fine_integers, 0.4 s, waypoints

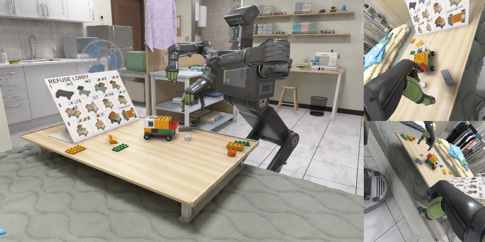R 234 -359 282, 1 0 -100, 64 77 1, 11, tips 15 28 125, 15 65 126, 6 43 74, -10 41 66, -21 39 59. L 411 49 234, 0 1 -100, -95 31 0, 55, tips 15 1 125, 15 -94 125, 6 -43 75, -10 -40 66, -22 -39 60. Base. Camera 1128 968 529, -55 -78 -29, -81 58 0
23445,-35929,28173,10662,29501,70,1109,1510,2813,12454,1513,6518,12585,614,4326,7435,-986,4056,6557,-2134,3878,5936,41129,4908,23444,-18412,25377,85,5470,1461,99,12465,1530,-9407,12550,624,-4334,7476,-998,-4011,6641,-2163,-3878,6012,0,0,0

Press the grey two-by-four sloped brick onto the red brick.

23428,-35904,28190,10657,29500,54,1101,1515,2813,12455,1439,6546,12547,607,4336,7456,-989,4059,6574,-2073,3882,5913,41115,4942,23452,-18417,25375,72,5452,1467,92,12467,1534,-9403,12552,622,-4326,7485,-984,-4006,6600,-2141,-3881,6020,1,-4,-1211
